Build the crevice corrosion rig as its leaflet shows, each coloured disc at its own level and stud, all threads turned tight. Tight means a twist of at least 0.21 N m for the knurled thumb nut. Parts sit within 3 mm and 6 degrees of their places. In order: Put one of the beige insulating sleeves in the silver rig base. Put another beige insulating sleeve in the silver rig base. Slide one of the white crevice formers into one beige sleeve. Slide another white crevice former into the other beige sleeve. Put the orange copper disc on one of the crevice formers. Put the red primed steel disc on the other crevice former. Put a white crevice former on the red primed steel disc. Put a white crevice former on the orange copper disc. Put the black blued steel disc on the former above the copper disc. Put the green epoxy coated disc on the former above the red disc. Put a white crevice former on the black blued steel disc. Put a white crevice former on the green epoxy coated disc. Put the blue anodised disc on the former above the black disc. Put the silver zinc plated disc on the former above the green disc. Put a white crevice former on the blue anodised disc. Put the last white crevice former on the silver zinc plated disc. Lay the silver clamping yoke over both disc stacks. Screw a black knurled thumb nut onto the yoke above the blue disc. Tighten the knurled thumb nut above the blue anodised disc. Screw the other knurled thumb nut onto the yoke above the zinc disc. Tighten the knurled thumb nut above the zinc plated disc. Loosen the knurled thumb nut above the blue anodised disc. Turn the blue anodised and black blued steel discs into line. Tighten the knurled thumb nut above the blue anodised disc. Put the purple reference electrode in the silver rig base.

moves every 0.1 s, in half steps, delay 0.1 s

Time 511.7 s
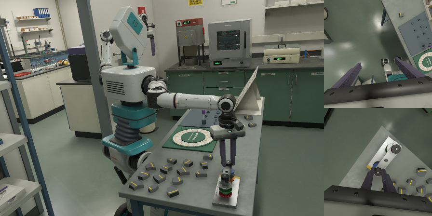C519 R551650484500600500400500494028e484581518 L465564749500600500572500431128e400523721

R500500500500530500500
hold
hold
R500500500500522500500e496506501
R500500500500540500500
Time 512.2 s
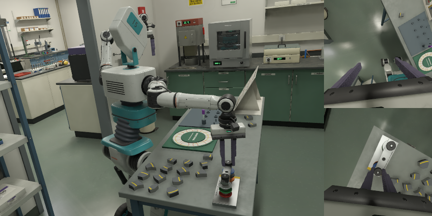C519 R551650484500600500400500509028e484581518 L465564749500600500572500431128e400523721

R500500500500530500500
hold
hold
R500500500500522500500
R500500500500540500500
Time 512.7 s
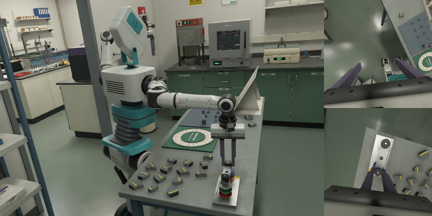C519 R551650484500600500405500532028e484581518 L464564749500600500572500431128e400523721

R500500500500528500500
R500500500500510500500
hold
hold
R500500500500520500500
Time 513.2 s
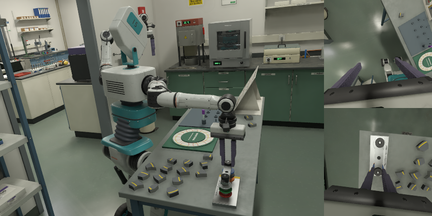C519 R551650484500600500410500543028e484581518 L464564749500600500572500431128e400523721

R500500500500540500500e500502500
R500500500500546500500
R500500500500542500500
R500500500498528499500
hold
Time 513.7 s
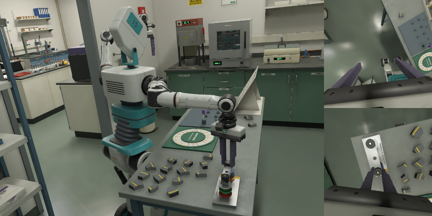C519 R551650484500600500429500570028e484580518 L465564749500600500572500431128e400523721

hold
hold
R500500500501522498500
R500500500501546498500
R500500500498554499500e498502499
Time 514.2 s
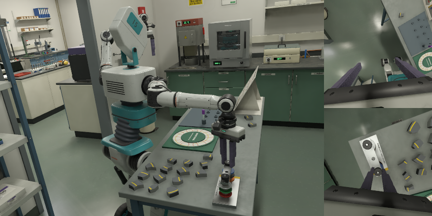C519 R551650484500600500439500579028e484580518 L465564749500600500572500431128e400523721

R500500500498554499500
R500500500500554500500
R500500500500550500500
R500500500500532500500
hold
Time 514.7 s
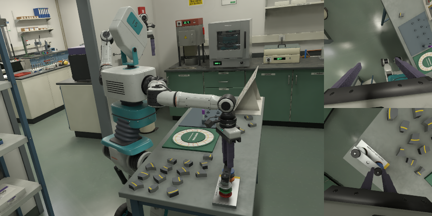C519 R551650484500600500482500598028e484579518 L465564749500600500572500431128e400523721

hold
R500500500500522500500
R500500500500540500500
R500500500498530499500
R500500500500514500500
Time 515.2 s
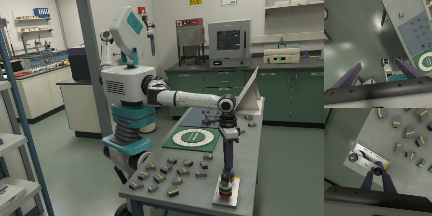C519 R551650484500600499501501600029e484578518 L465564749500600500572500431128e400523721

Re500506500
hold
hold
R500500500500502500513
hold
R500500500501502498500
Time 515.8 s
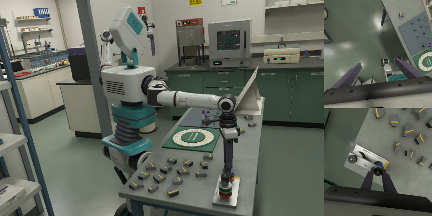C519 R551650484500600500502500600028e484579518 L465564749500600500572500431128e400523721

hold
hold
hold
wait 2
R500486500
R501468503
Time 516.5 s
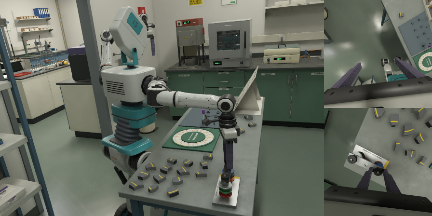C519 R551649484500600500503500600041e484579518 L465564749500600500572500431128e400523721

R507446517
R515430537500498500490e501472504
R528432568499484502500e507474504
R537446598499468502500
R541460614502454501500
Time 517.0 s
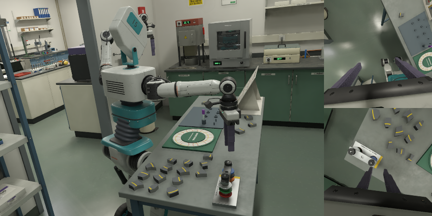C519 R557633499500600499491501600040e485571519 L464564749500600500572500431128e400523721

R539470620502444501500
R537480624502440501500e531500502
R532484626502440501500e537506502
R528488627502438501500e541506503
R524492628502438501500e549504505
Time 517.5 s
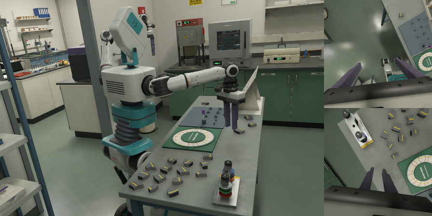C519 R566627529500600499444501583031e491570520 L465564749500600500572500431128e400523721

R519496628504440501500e554506507
R515498629502440501500e554490514
R508500631502438501500e559486519
R501502631502438501500e569506520
R498504630502440501500e580520526
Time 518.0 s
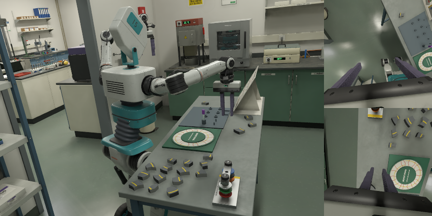C519 R570626569500600499405500531031e511569524 L464564749500600500572500431128e400523721

R494506628502440501500e586532532
R489510629502440501500
R483512629502440501500
R477514627502440501500
R474516626502440501500
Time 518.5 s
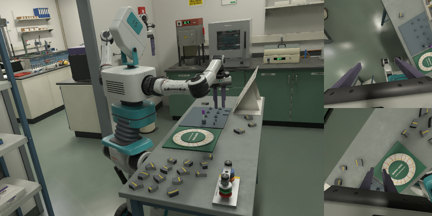C519 R566629605500600499404500473031e537581539 L465564749500600500572500431128e400523721

R470520625502440501500
R466524624502440501500e574562608
R461526620502440501500e558538607
R459530613502442501500e544514598
R463536595503458499500e529504579
